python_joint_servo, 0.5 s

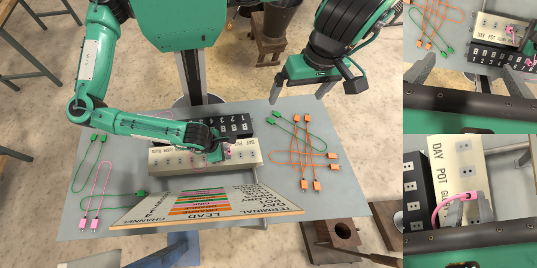R joints 71 16 -85 89 81 -60 -19, 572 113 126, 1 50 -86, 100 -2 0, 24. L joints 120 52 -102 105 110 -97 52, 545 279 416, 0 0 -100, 0 -100 0, 110. Torso joints 690. Camera 818 36 818, -44 -2 -90, 9 99 -7
right.servo_j([1.234, 0.278, -1.492, 1.557, 1.411, -1.046, -0.330])
right.gripper.move(0.024)
left.servo_j([2.089, 0.912, -1.778, 1.829, 1.925, -1.690, 0.906])
left.gripper.move(0.110)
torso.move(0.690)

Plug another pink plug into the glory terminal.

right.servo_j([1.211, 0.276, -1.499, 1.540, 1.400, -1.027, -0.343])
right.gripper.move(0.000)
left.servo_j([2.088, 0.911, -1.778, 1.828, 1.925, -1.690, 0.905])
